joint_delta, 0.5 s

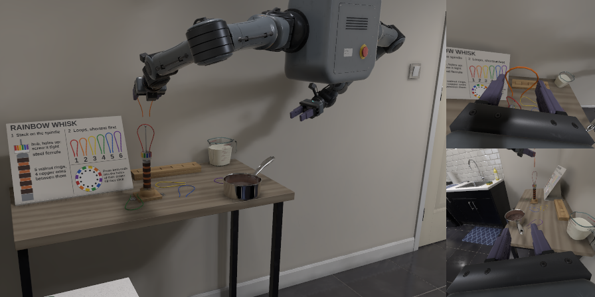R joints 63 88 -112 115 -10 47 -152, 288 -249 256, 7 96 -29, 100 -5 7, 43. L joints 99 108 -118 126 -13 2 -106, 465 406 385, 81 -38 -43, -43 -90 0, 65. Torso joints 568. Base. Camera -810 1307 617, 68 -69 -26, -71 -71 2

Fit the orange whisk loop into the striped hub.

L489491475485537512477491 B500500500
